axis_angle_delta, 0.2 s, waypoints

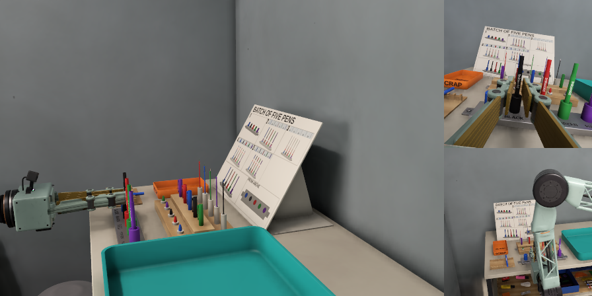R 631 -482 874, 1 -100 0, -100 -1 0, 19. Camera -449 -431 1223, 94 -28 -21, -29 -96 -1

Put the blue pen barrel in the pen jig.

position: 0.0 1.0 0.3; rotation: 0.97 -0.12 -0.23 0.1
